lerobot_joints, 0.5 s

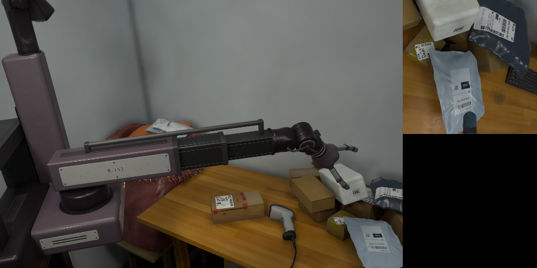R joints 3 121 121 24 -50 35, 891 28 324, 65 27 -71, 59 -77 25, 141, tips 0 -80 147, 71 41 147, -64 37 147. Torso joints 768. Camera 308 -1003 989, 11 91 -40, 98 -16 -10
{"j1.pos": 3.2, "j2.pos": 120.6, "j3.pos": 120.6, "j4.pos": 23.5, "j5.pos": -50.4, "j6.pos": 34.8, "grip.pos": 100, "thumb_x.pos": 0.0, "thumb_y.pos": -79.9, "thumb_z.pos": 146.5, "index_x.pos": 71.1, "index_y.pos": 41.1, "index_z.pos": 146.8, "middle_x.pos": -64.1, "middle_y.pos": 37.0, "middle_z.pos": 146.8, "t1.pos": 768.3}

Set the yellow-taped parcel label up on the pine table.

{"j1.pos": 3.2, "j2.pos": 120.3, "j3.pos": 120.3, "j4.pos": 23.6, "j5.pos": -50.4, "j6.pos": 34.7, "grip.pos": 89, "thumb_x.pos": 0.0, "thumb_y.pos": -77.9, "thumb_z.pos": 146.5, "index_x.pos": 70.2, "index_y.pos": 40.6, "index_z.pos": 147.2, "middle_x.pos": -45.1, "middle_y.pos": 26.0, "middle_z.pos": 147.0, "t1.pos": 768.3}
